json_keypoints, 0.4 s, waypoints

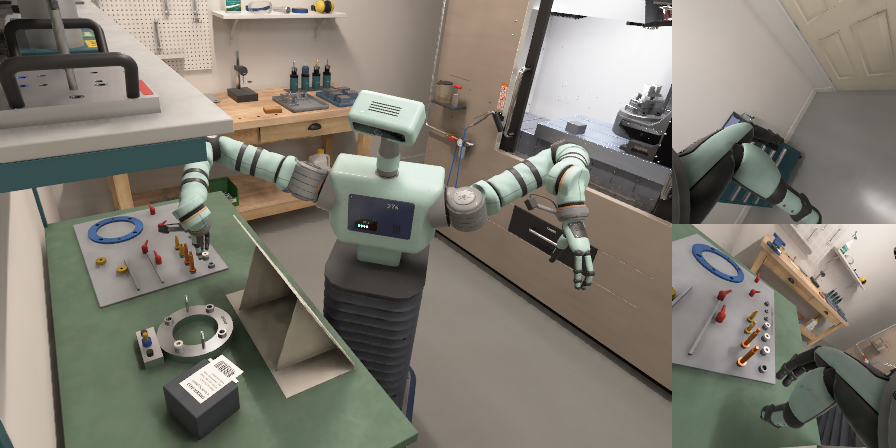R 279 -479 140, 1 0 -100, -97 -25 -1, 36, tips 13 15 105, 20 63 105, 6 63 106. L 329 448 304, 0 0 -100, -91 -42 0, 81, tips 13 10 103, 18 -89 104, 3 -90 105. Base. Camera 1263 118 882, -85 -18 -50, -23 97 5
{"right": {"points": [277.2, -478.7, 260.2, 305.8, -472.2, 140.5, 251.8, -486.2, 139.9], "thumb": [12.7, 14.9, 104.8], "index": [20.0, 63.2, 105.3], "middle": [5.5, 63.3, 105.7]}, "left": {"points": [329.3, 447.9, 424.3, 283.7, 427.0, 304.3, 374.9, 469.3, 304.4], "thumb": [12.7, 10.3, 103.3], "index": [17.8, -89.0, 104.3], "middle": [3.4, -89.5, 105.2]}, "base": [0.0, 0.0, 0.000]}

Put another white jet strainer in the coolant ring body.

{"right": {"points": [159.7, -482.4, 240.4, 186.9, -488.7, 120.4, 132.4, -477.1, 120.4], "thumb": [12.8, 14.7, 104.8], "index": [20.0, 63.3, 105.3], "middle": [5.5, 63.3, 105.6]}, "left": {"points": [329.2, 448.0, 424.2, 283.8, 427.1, 304.1, 375.0, 469.5, 304.4]}, "base": [0.2, 0.1, 0.000]}
